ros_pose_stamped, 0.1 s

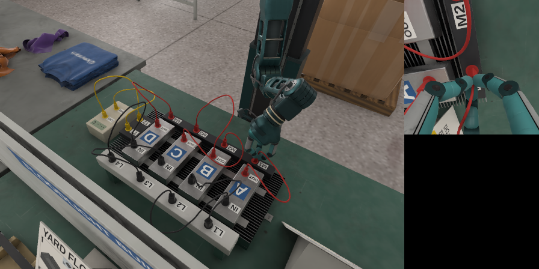R 379 160 131, 0 0 -100, -76 65 0, 1, tips 0 -7 152, 9 5 153, -8 4 154. Base. Camera 902 279 769, -57 -36 -74, -56 83 3
pose: {position: {x: 0.3786, y: 0.1600, z: 0.1308}, orientation: {x: -0.418, y: 0.909, z: 0.002, w: 0.001}}
gripper: {position: 0.0009}
thumb: {thumb_x: 0.0000, thumb_y: -0.0066, thumb_z: 0.1521}
index: {index_x: 0.0093, index_y: 0.0054, index_z: 0.1534}
middle: {middle_x: -0.0077, middle_y: 0.0044, middle_z: 0.1538}
base: {forward: 0.0000, left: 0.0000, turn_left: 0.000}

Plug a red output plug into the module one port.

pose: {position: {x: 0.3777, y: 0.1603, z: 0.1337}, orientation: {x: -0.418, y: 0.909, z: -0.001, w: 0.002}}
gripper: {position: 0.0242}
thumb: {thumb_x: 0.0000, thumb_y: 0.0124, thumb_z: 0.1411}
index: {index_x: -0.0167, index_y: -0.0096, index_z: 0.1344}
middle: {middle_x: 0.0183, middle_y: -0.0106, middle_z: 0.1338}
